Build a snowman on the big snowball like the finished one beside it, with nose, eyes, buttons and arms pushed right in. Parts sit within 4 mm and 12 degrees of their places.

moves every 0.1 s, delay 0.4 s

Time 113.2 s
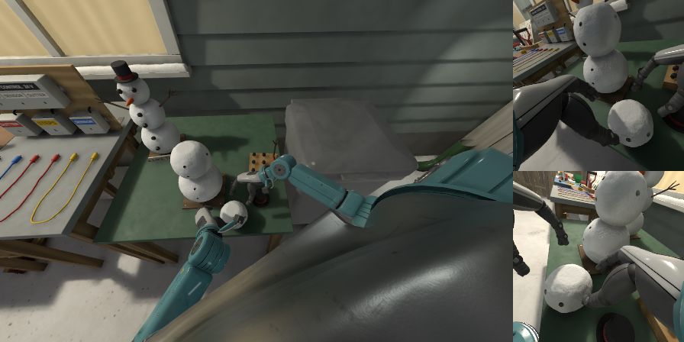C554 R485649328474589463418500557060t516516626i521591628m504590625e576604290 L468645305526589537582500442084t515503624i521403626m504403625e439611210 E467554

hold
hold
hold
R500509500 L500509500
R499519500 L500519500t500499500i500501500m500501500
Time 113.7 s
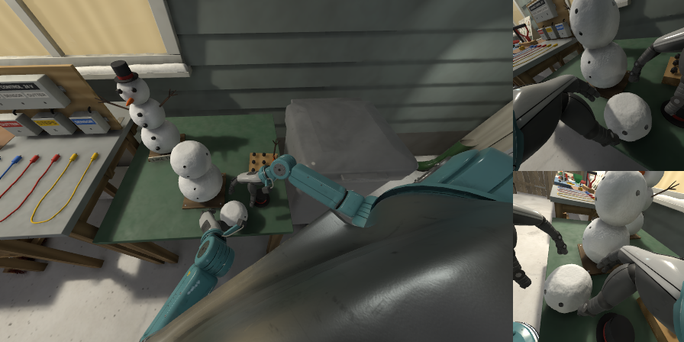C554 R485649328474589463418500558084t515497625i521596625m504596625e576604290 L469649305526589537582500442084t515503624i521403626m504403625e440611210 E467554

R499526500t501504500i500497500m500498500 L500526500t500496501
R500529501t500501500i500498500 L500528500t500498500m500502500
R500528500t500501500 L500527500i500499500m500501500e502500502
R499524499t500505500i500496500m500497500 L500523501t500496500i500501500m500501500e502499503
R499518499t500501500i501500500m500499500 L501518502t500498500i500503500m500504500e503499504
R498513497t500503500i500498500m500498500 L502513503t500496500m500505500e504500505
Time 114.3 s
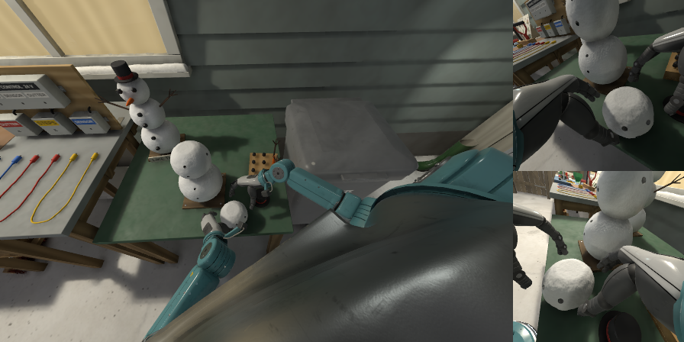C554 R485656328474589463418500557083t515498625i521596625m504596625e574605289 L469656305526589537582500442083t515502625i521404626m504404625e441612209 E467554

R496507494i500498500m500498500 L504507505i501503500e505500506
R496503493i500499500m500499500 L505502506i501503500e505500507
R497500496t500505500i500496500m500498500 L503500505m500501500
Rt500499500i500499500m500499500 Lt500498500i500499500m500501500
Rt500503500i500497500m500498500 Lt500494500i500502500m500503500
